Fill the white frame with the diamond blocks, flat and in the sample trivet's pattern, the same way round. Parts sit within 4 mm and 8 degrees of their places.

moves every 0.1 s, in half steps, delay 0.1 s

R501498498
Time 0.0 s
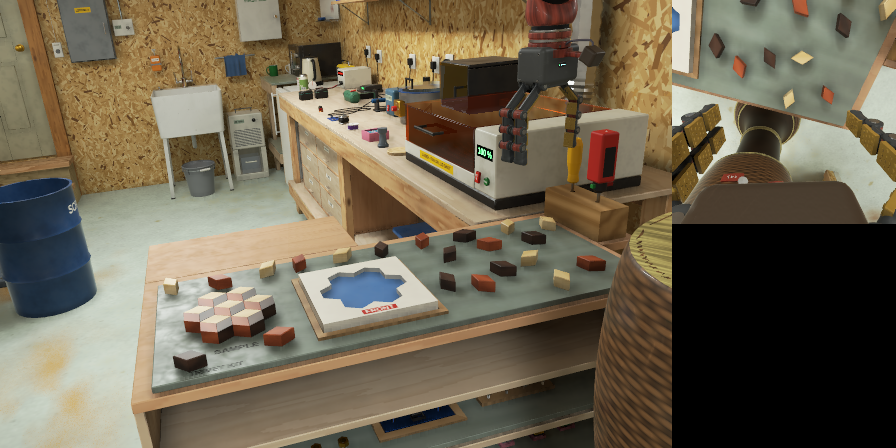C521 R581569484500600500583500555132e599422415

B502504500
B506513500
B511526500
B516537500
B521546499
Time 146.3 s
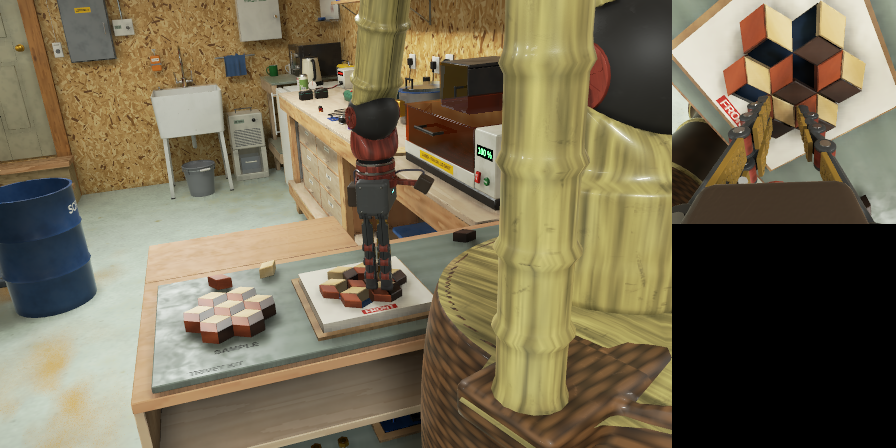C521 R510613471500600499526500597030e528448431

hold
R501490498
R503482499
R512478501500496500500
R524478504500494500508
R542482512500494500500
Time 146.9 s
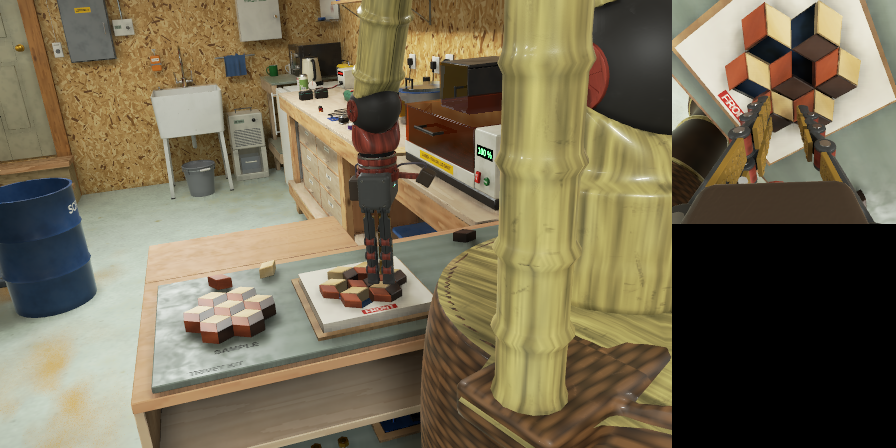C521 R511610472500600499524500597030e530446430

R560486519500494500500
R576492524500492500500
R588496527500492500500
R595498527500492500500
R595496527500492500500
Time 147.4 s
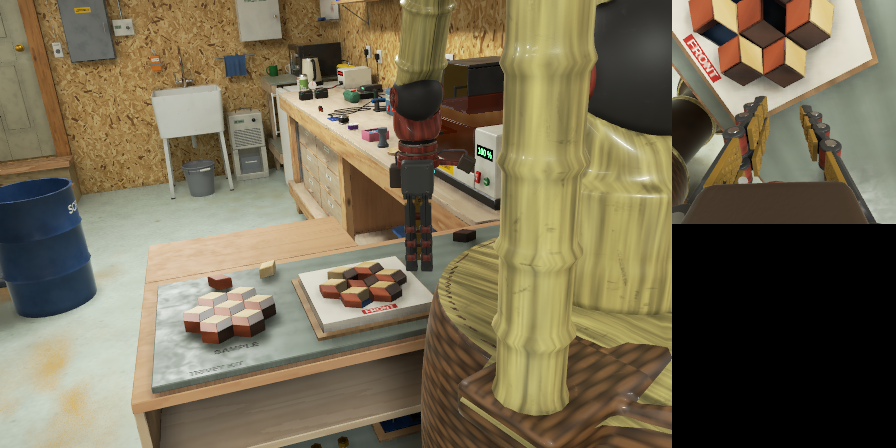C521 R527608477500600499518501598037e540445432

R594496526501492498500
R591500527501492498500
R591504527501492498500
R591508527501492498500
R580512522502492497500
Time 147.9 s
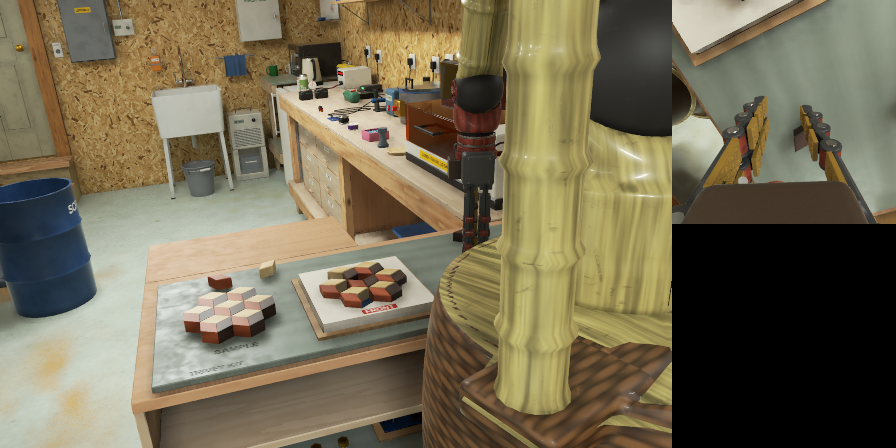C521 R555609486498600499509501600038e556446437

R563516517502492497500
R542512510499494497500
R525506505499496497500
R510502502
hold
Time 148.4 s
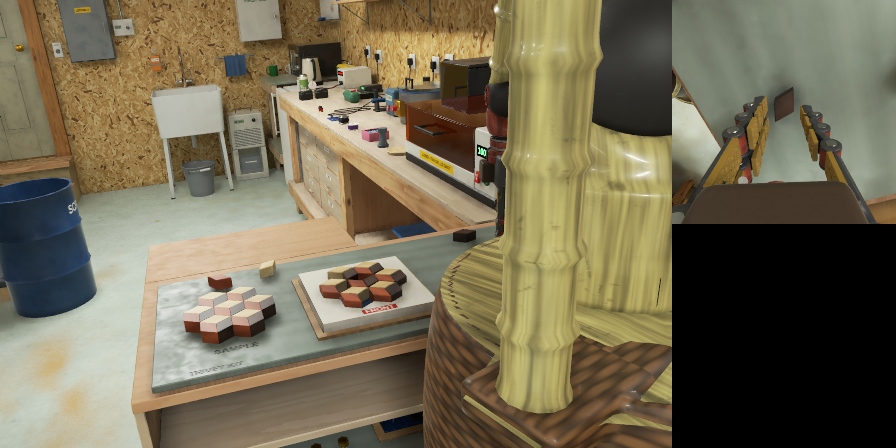C521 R568612491499600499504501600038e565450441

hold
R499496497
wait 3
R498496496
hold
hold
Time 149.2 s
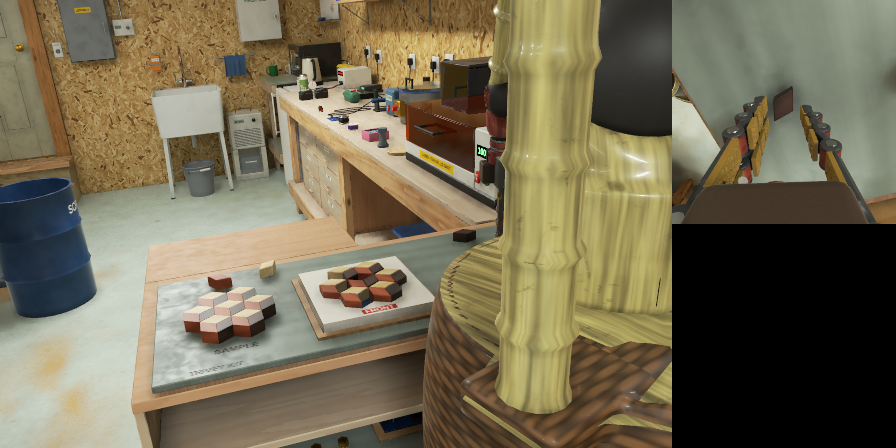C521 R568613491500600499504501600038e565451441

hold
R497506498
R497516498502502501500
R497520498502504501500
R499518497500502500479
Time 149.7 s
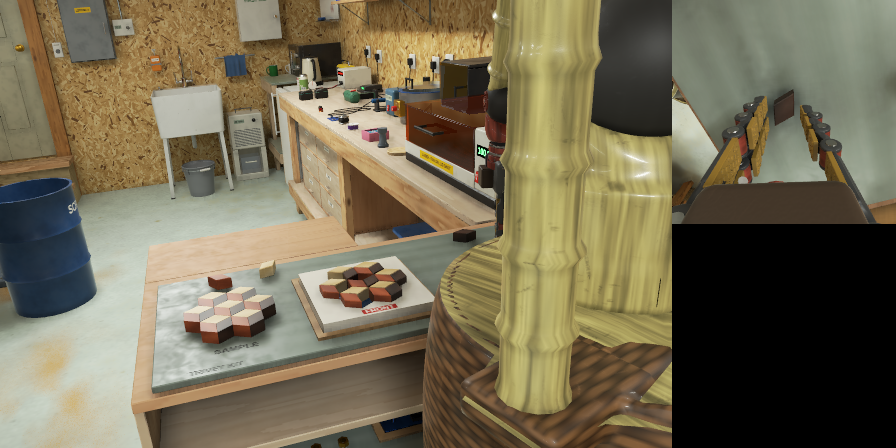C521 R568615491499600500505500600038e565452442

R501510496
R499504497
hold
hold
hold
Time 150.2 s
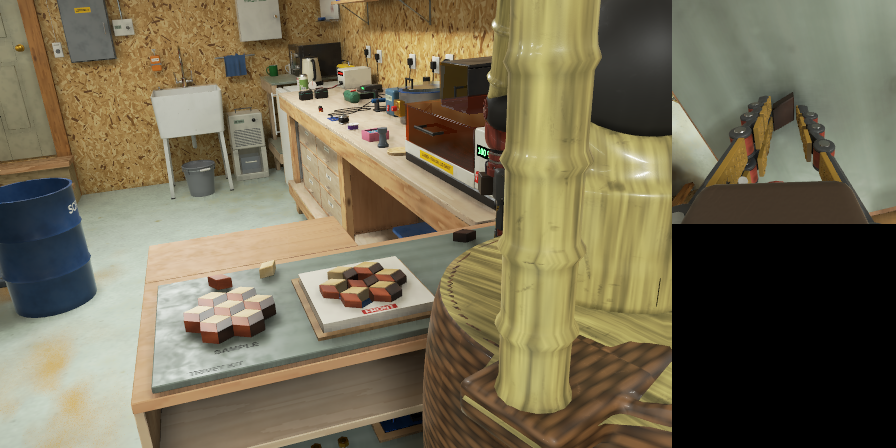C521 R568618491500600499505501600025e565455444

hold
hold
hold
R501480496
R498462496500502500500
R489450495500510500490
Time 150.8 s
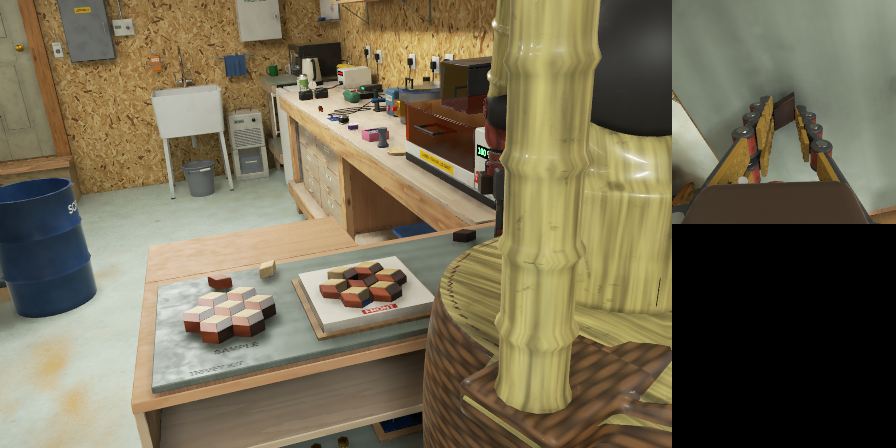C521 R568617491500600500505500600024e565454443

R479450492500518500500
R462460488500526500500
R445472484500532500500
R428482481500536500500
R416490478499536502500
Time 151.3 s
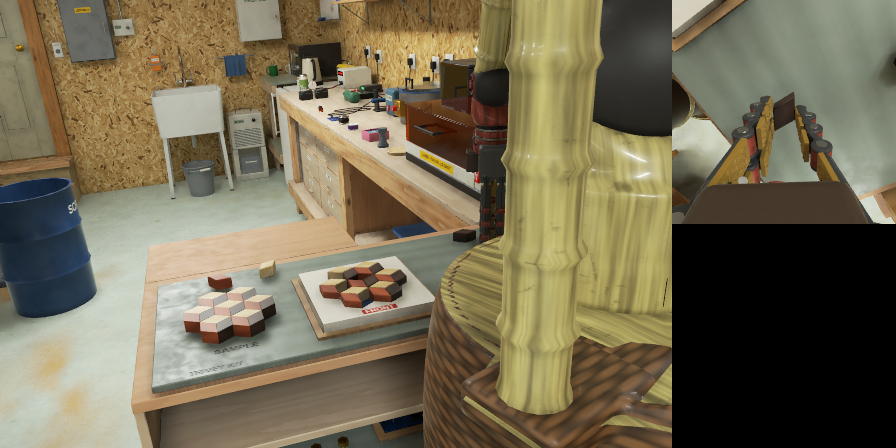C521 R560606489500600500525500597024e559445436

R413494478499534502500
R411496477499536502500
R412498476501536503500
R412498476501536503500
R412498476501536503500
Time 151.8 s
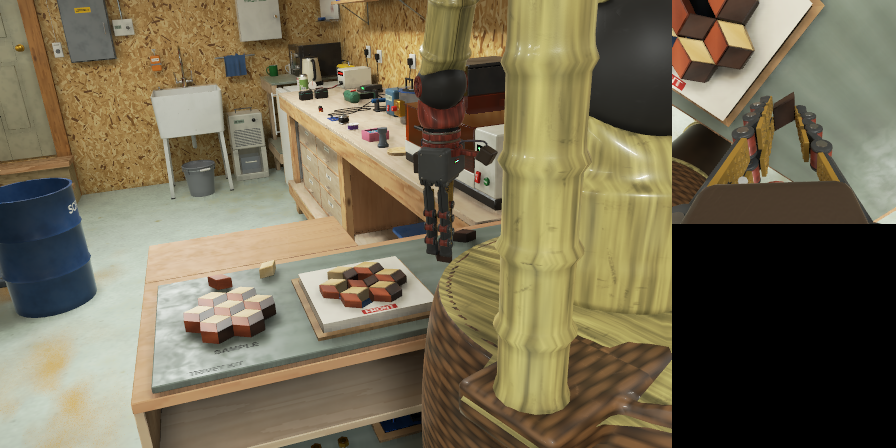C521 R536605483501600500556500583024e546444433

R411496477499534502500
R413496478499534502500
R413498478501536503500
R414500477501536503500
R417502476499536502500
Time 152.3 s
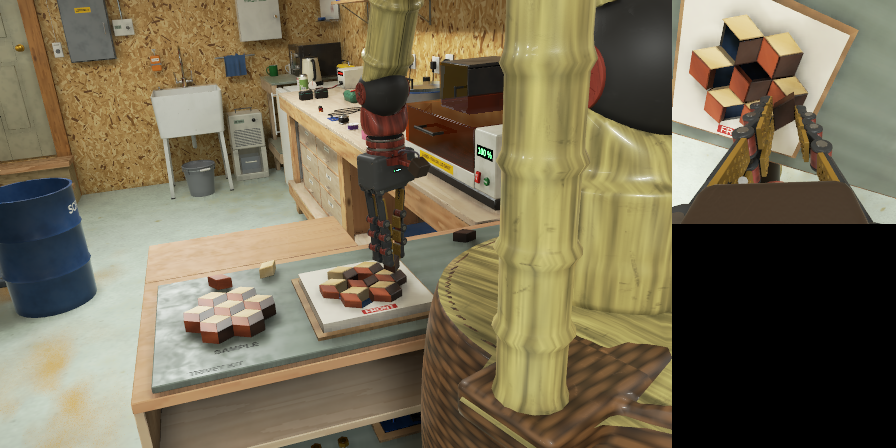C521 R512605477501600500580499559024e532444429

R426506480499536502500
R440506485501534503500
R458504490501528503500
R477502494501520503500
R492500497499510502500
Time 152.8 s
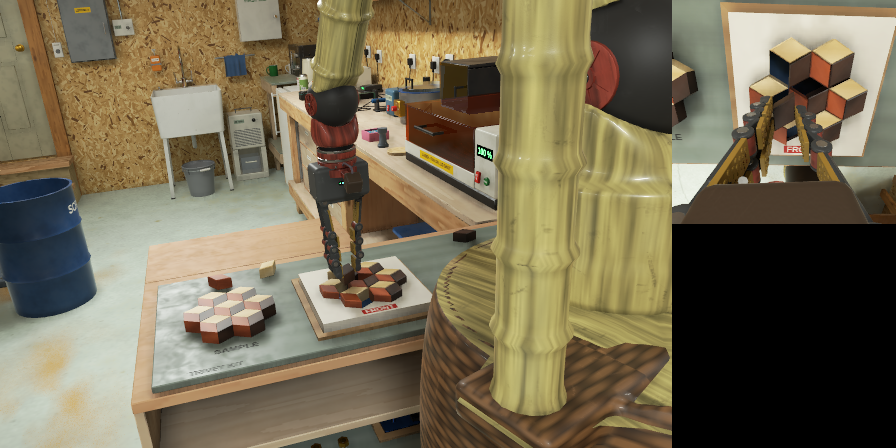C521 R494607472501600500595499531024e521446427

hold
hold
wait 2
R503496499
R504496501
hold
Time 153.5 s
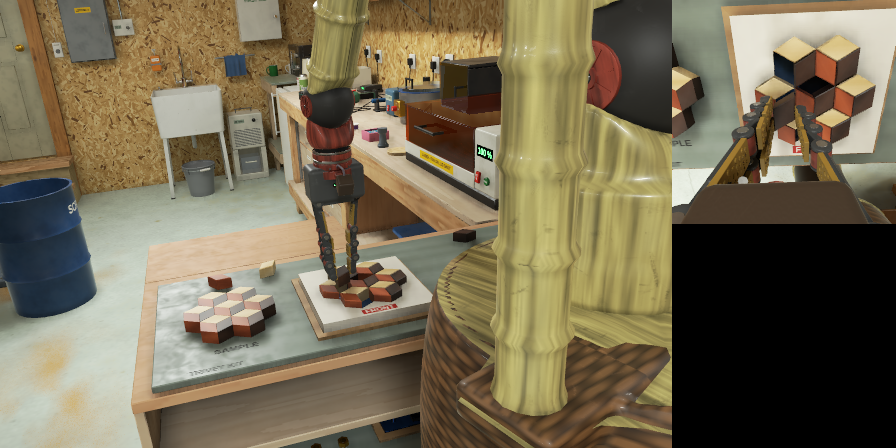C521 R492607472500600500596500527024e520447427

hold
hold
R503504499
R503512499502502501500
R503514499
R503514499
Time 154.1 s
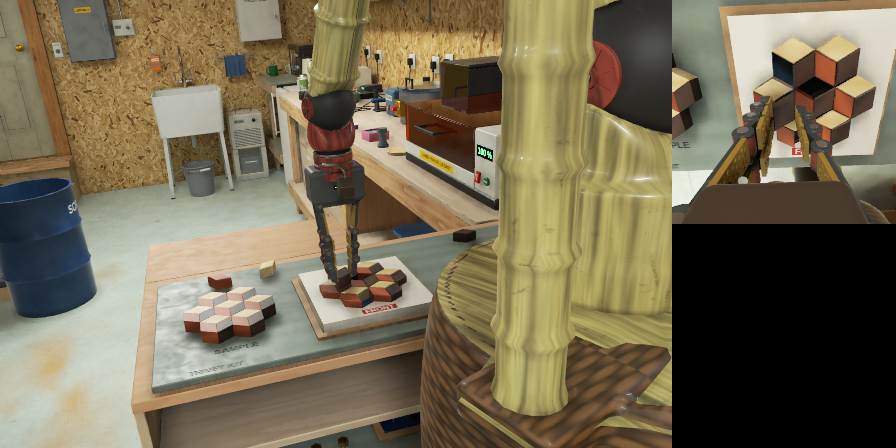C521 R493609472500600500596500527024e520448428

R504512498
R504510498
R504506498
R504504498
hold
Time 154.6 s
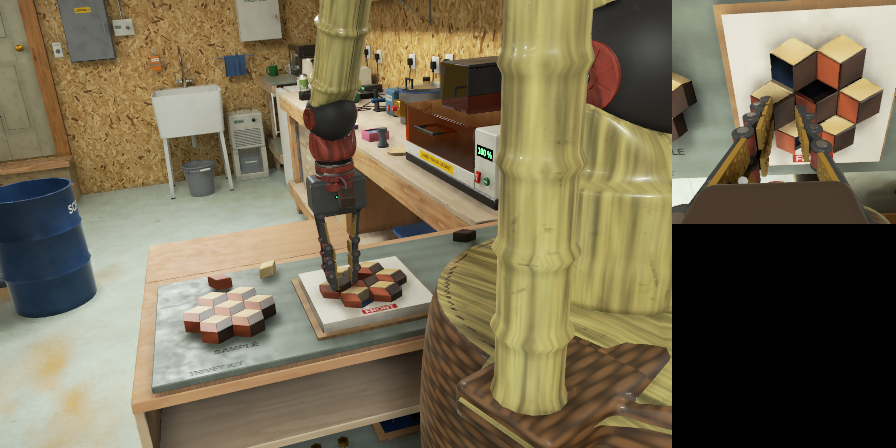C521 R493613472500600500597500526024e519450430

hold
hold
R501498498500500500510
R501498498500500500505
hold
hold
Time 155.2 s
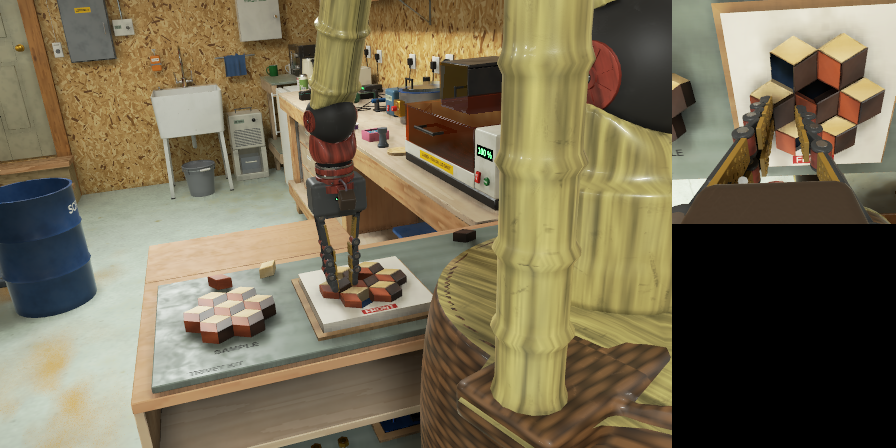C521 R493613472500600500597500526024e519451430

hold
hold
hold
hold
R503490499
R502482501
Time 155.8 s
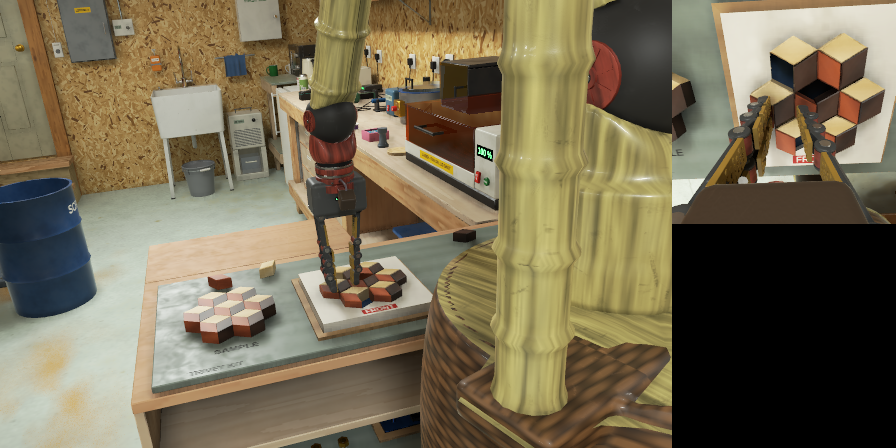C521 R493613472500600500597500526029e519451430

R492476504500494500500
R480478508500488500508
R461482514500484500500
R442486523500482500500
R424490532500480500500
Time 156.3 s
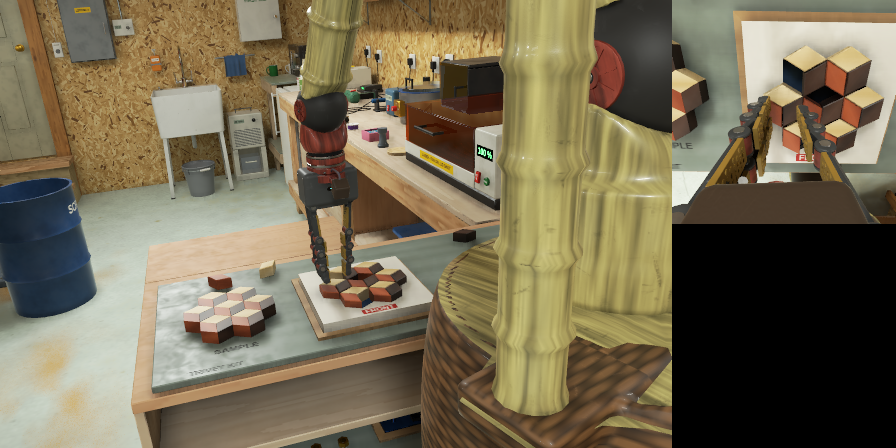C521 R488609474500600500594500534029e518449428

R413494534499480502500
R408494538501480503500
R409496537502480501500
R409496537502480501500
R409496537501480503500
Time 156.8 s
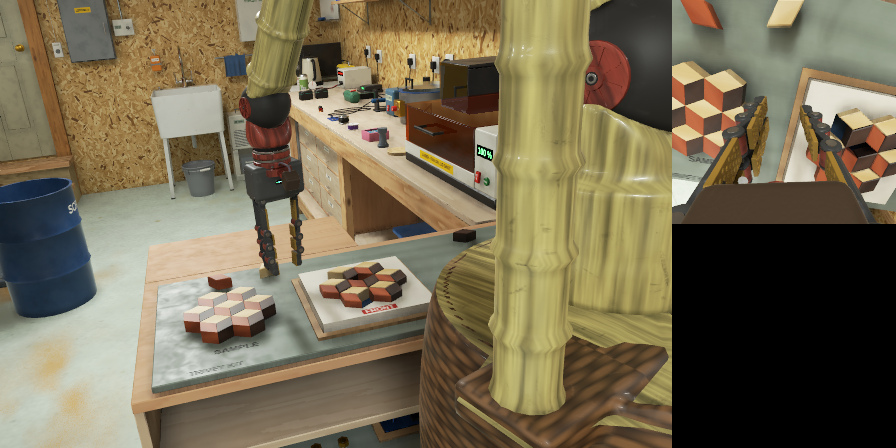C521 R464608484500600500586500551037e506457431

R409500537501480503500
R412506536502480501500
R422510531502480501500
R437512524501482503500
R459510518501486503500
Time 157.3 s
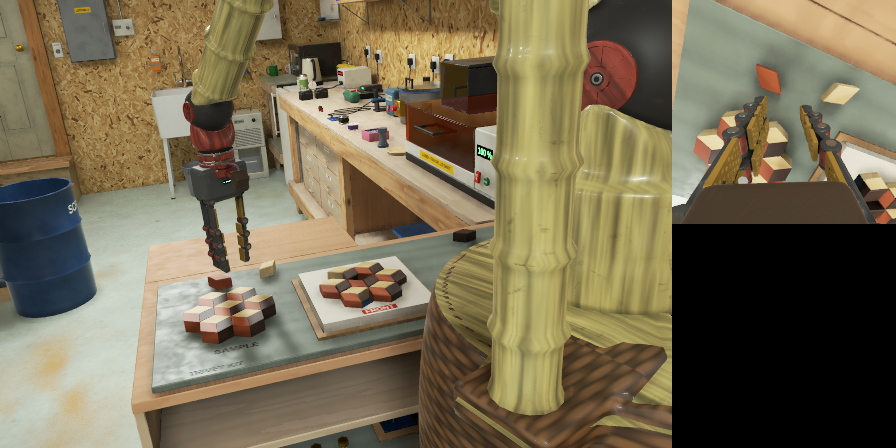C521 R439610494501600500575500566037e493470435

R478506511502488501500
R492500504
hold
hold
hold
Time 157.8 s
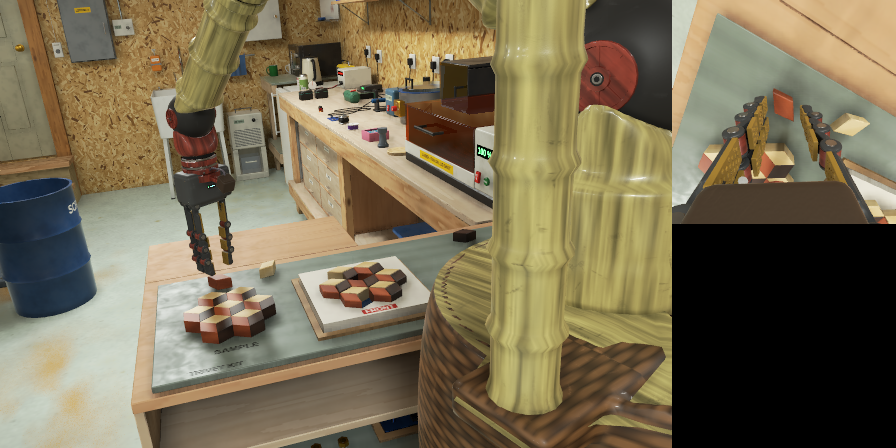C521 R432612496500600500569500573037e490476437

R503508499499498502500
R503520499
R504524498
R503520499502500501479
R503510499
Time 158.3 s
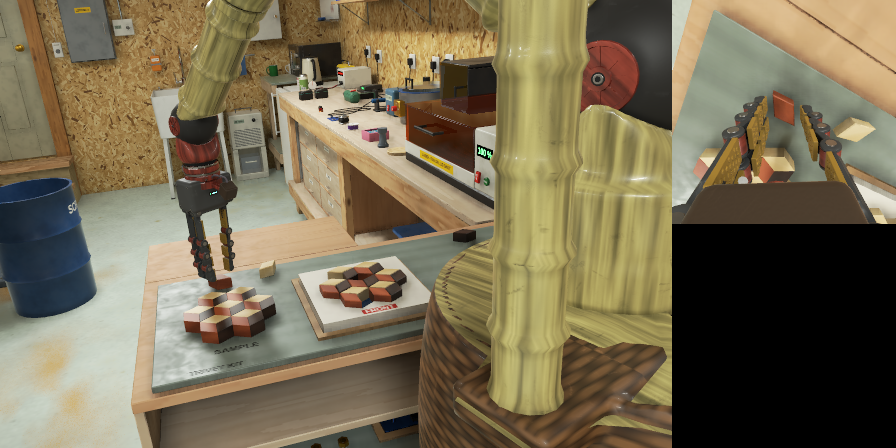C521 R432616496500600499568500573037e489479438

R504502498
hold
hold
hold
hold
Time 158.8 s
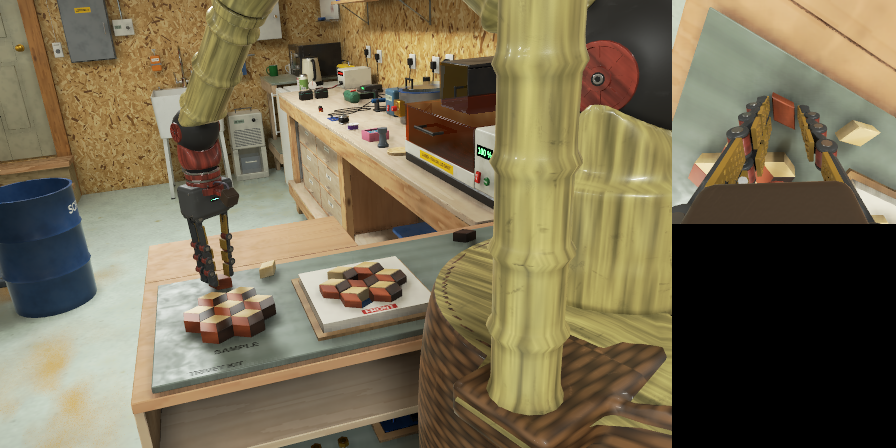C521 R432618496499600500568500573028e489480438

hold
hold
R503480499
R506462499
R512448496500504500500
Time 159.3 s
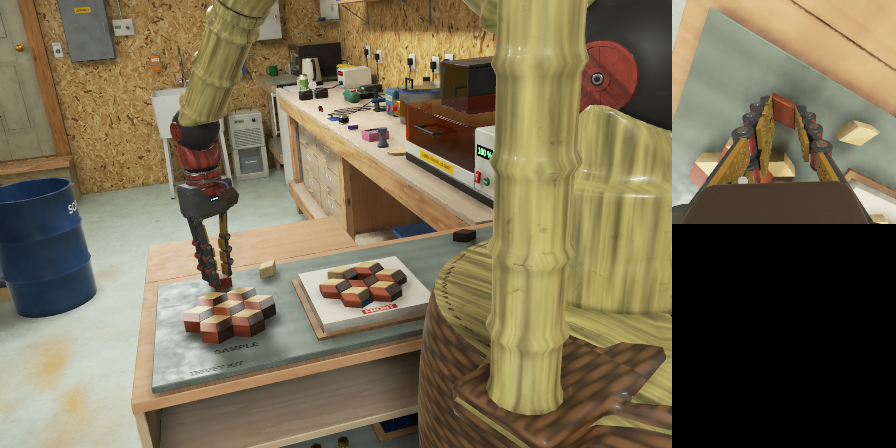C521 R432618496500600500568500573024e489479438

R525450493498510499500
R543458491498516499500
R560470488498520499500
R577484483500520500500
R588492478500520500500
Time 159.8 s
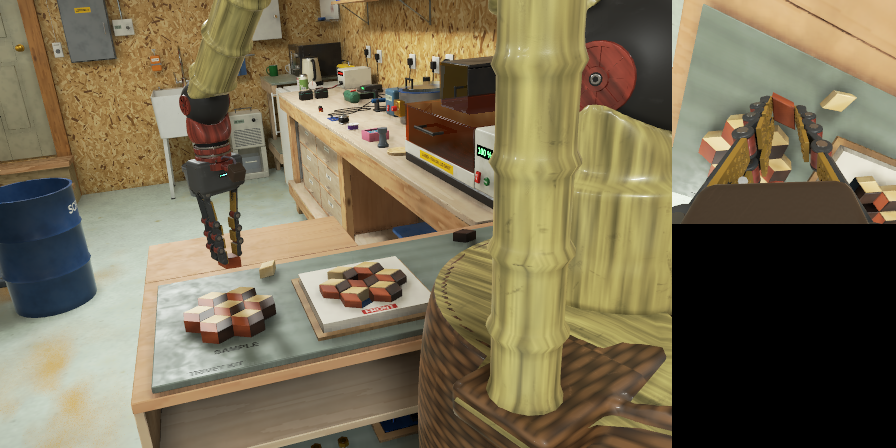C521 R440606495500600500576500565024e495467435

R592494479498520499500
R592496479498520499500
R592498479498520499500
R591498478498520499500
R592500479499520497500
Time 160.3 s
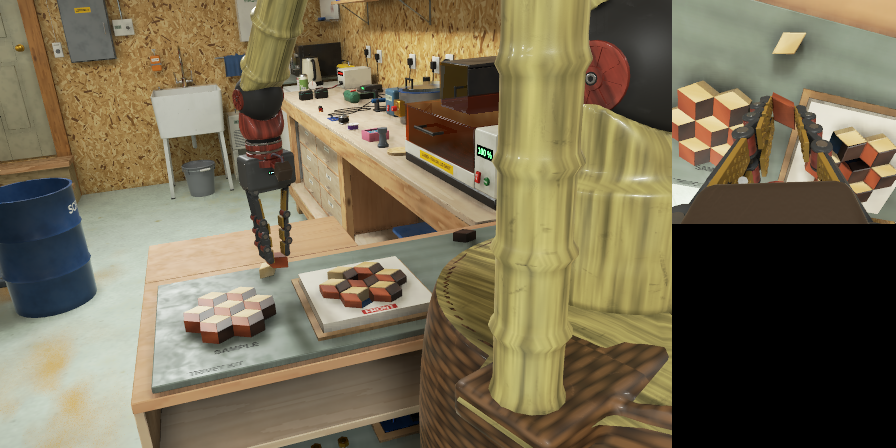C521 R465606489499600500587501550024e508457433

R591504478499520497500
R579506482500520500500
R564506486500520500500
R546504490499516497500
R529502493499512497500
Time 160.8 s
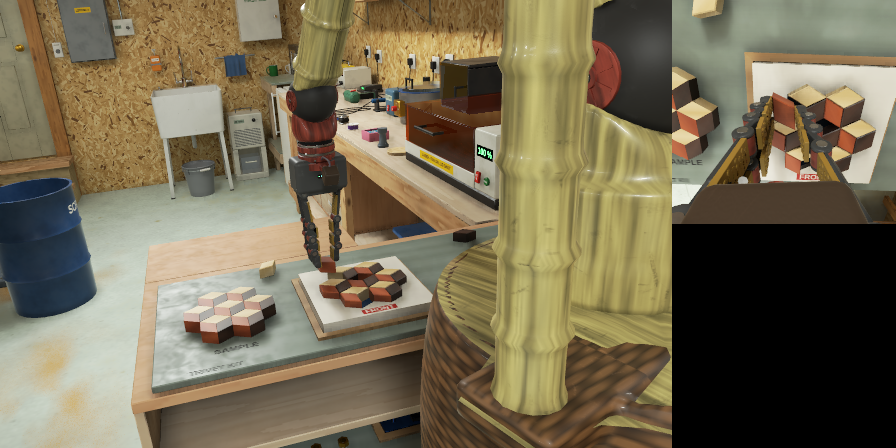C521 R486607484499600500595501532024e518451432

R512500496
Re495498514
hold
hold
R501502498
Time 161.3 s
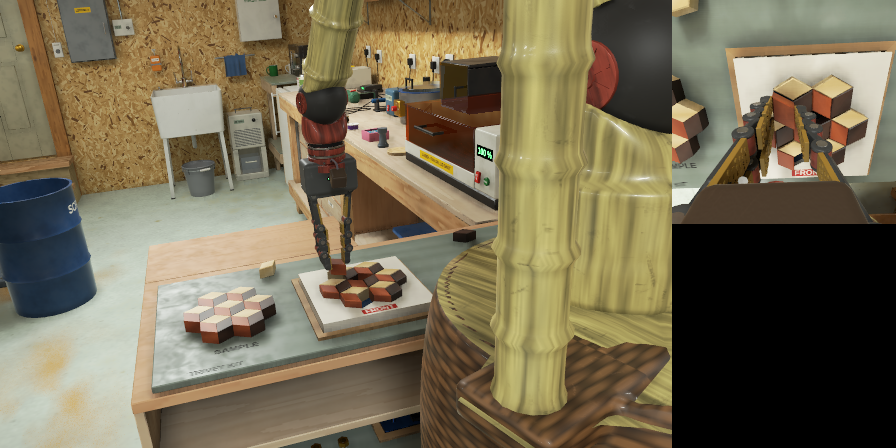C521 R490608483500600500596500527024e519451433

R501508498
R501512498502500501500
R503512499
R504512498
R504510498
